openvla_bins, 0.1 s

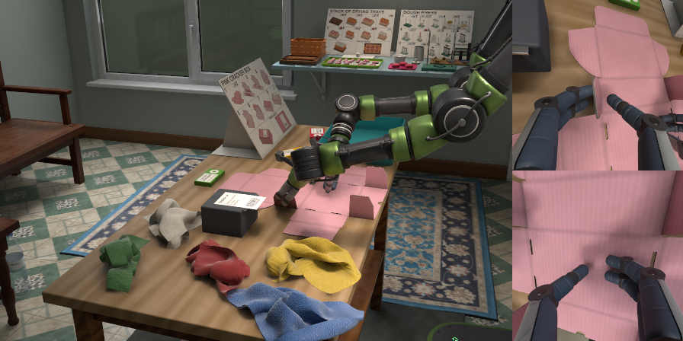R 213 45 1673, -19 96 18, 21 -14 97, 23, tips 0 -22 145, 12 20 146, -12 17 144. L 82 64 1549, -34 54 77, 52 -58 63, 22, tips 0 22 145, 12 -14 145, -12 -21 147. Base. Camera 1466, -2 -93 -37

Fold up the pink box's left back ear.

128 128 128 128 128 128 84 128 128 128 128 128 128 128 128 128 128 128 128 128 128 128 50 128 128 128 128 127 128 128 128 128 128 128 128
